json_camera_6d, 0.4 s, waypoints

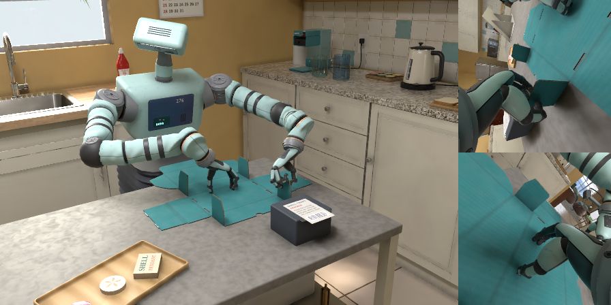R -25 116 1406, 3 94 35, 93 -15 33, 59, tips 13 4 105, 18 75 105, 3 76 105. L 174 106 1310, 25 97 -3, 85 -20 48, 10, tips 14 -23 90, 15 -56 92, 5 -36 62. Base. Camera 605, -3 -94 -34
{"right": {"position": [-0.025, 0.116, 1.406], "rotation": [-0.363, -0.312, 0.878, 0.931, -0.153, 0.331], "gripper": 0.059, "thumb": [0.013, 0.004, 0.105], "index": [0.018, 0.075, 0.105], "middle": [0.003, 0.076, 0.105]}, "left": {"position": [0.174, 0.106, 1.310], "rotation": [-0.463, 0.143, 0.875, 0.852, -0.201, 0.484], "gripper": 0.010, "thumb": [0.014, -0.023, 0.090], "index": [0.015, -0.056, 0.092], "middle": [0.005, -0.036, 0.062]}, "base": [0.000, 0.000, 0.000]}

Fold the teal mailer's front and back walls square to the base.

{"right": {"position": [-0.025, 0.123, 1.408], "rotation": [-0.365, -0.315, 0.876, 0.931, -0.149, 0.335], "gripper": 0.063, "thumb": [0.013, 0.001, 0.105], "index": [0.018, 0.077, 0.105], "middle": [0.003, 0.076, 0.106]}, "left": {"position": [0.175, 0.107, 1.309], "rotation": [-0.463, 0.142, 0.875, 0.852, -0.201, 0.484], "gripper": 0.002, "thumb": [0.014, -0.028, 0.090], "index": [0.015, -0.048, 0.092], "middle": [0.005, -0.036, 0.063]}, "base": [0.000, 0.000, 0.000]}
